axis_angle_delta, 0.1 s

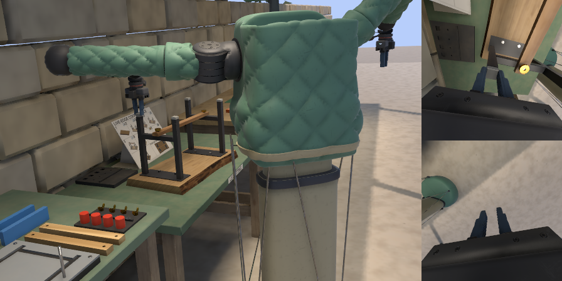R 506 -769 1222, 0 0 -100, 55 -84 0, 22. L 652 471 1079, 0 0 -100, -68 -73 0, 24. Base. Camera -1429 601 1491, 94 -22 -27, -24 -97 -6

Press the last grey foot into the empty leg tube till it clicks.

right position: 0.0 0.0 0.0; rotation: 0.03 -0.98 -0.21 0.1
left position: 0.0 0.0 -0.4; rotation: -0.15 -0.99 -0.07 0.1; gripper: 0.0
base: 0.0 0.0 0.0
